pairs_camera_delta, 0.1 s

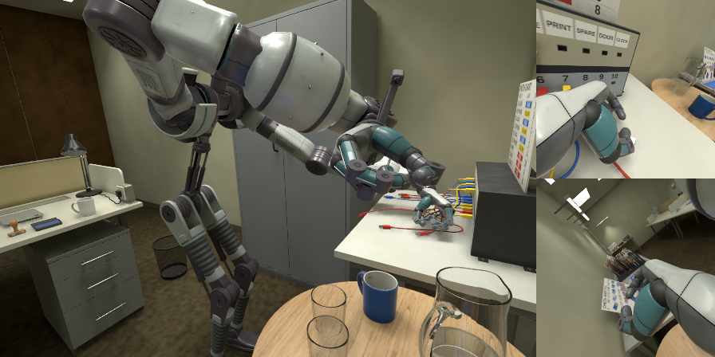R 170 10 300, 36 52 -77, -93 15 -33, 7, tips 24 39 133, 26 78 135, 9 54 93. L 567 178 940, -54 81 -23, -58 -16 80, 9, tips 24 -38 133, 27 -79 135, 8 -55 93. Base. Camera 1251, -7 -97 -24

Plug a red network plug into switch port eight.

R: position x=+0 y=+0 z=+0 grip=+1 thumb thumb_x=+0 thumb_y=+0 thumb_z=+0 index index_x=+0 index_y=+0 index_z=+0 middle middle_x=+0 middle_y=+0 middle_z=-1 | L: position x=+4 y=+5 z=+4 rotation rx=+1.1 ry=+7.4 rz=+1.0 grip=+1 thumb thumb_x=+0 thumb_y=+0 thumb_z=+0 index index_x=+0 index_y=-1 index_z=+0 middle middle_x=+0 middle_y=+1 middle_z=+0 | base forward=+0 left=+0 turn_left=+0.0
